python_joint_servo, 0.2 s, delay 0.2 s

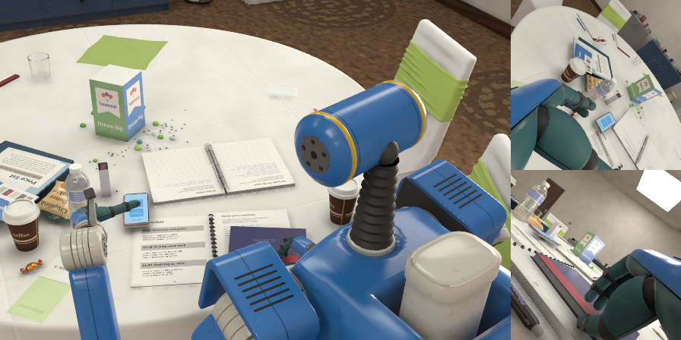R joints 13 61 -63 125 -45 -60 105, 484 -190 35, 61 9 -78, 79 0 62, 17, tips 15 31 124, 21 63 125, 4 63 125. L joints 16 32 25 130 62 -86 96, 529 248 361, 40 -90 -19, -80 -44 42, 96, tips 15 12 123, 21 -106 124, 4 -106 125. Torso joints 586. Base. Camera -530 678 1198, 67 -50 -55, -58 -81 3
right.servo_j([0.222, 1.062, -1.094, 2.175, -0.786, -1.042, 1.825])
right.gripper.move(0.017)
right.move_thumb(0.015, 0.031, 0.124)
right.move_index(0.021, 0.063, 0.125)
right.move_middle(0.004, 0.063, 0.125)
left.servo_j([0.280, 0.550, 0.430, 2.275, 1.082, -1.494, 1.681])
left.gripper.move(0.096)
left.move_thumb(0.015, 0.012, 0.123)
left.move_index(0.021, -0.106, 0.124)
left.move_middle(0.004, -0.106, 0.125)
torso.move(0.586)
base.move(0.000, 0.000, 0.000)

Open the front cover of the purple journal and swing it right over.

right.servo_j([0.234, 1.089, -1.072, 2.199, -0.744, -1.036, 1.810])
right.gripper.move(0.018)
right.move_thumb(0.015, 0.031, 0.125)
right.move_index(0.021, 0.063, 0.126)
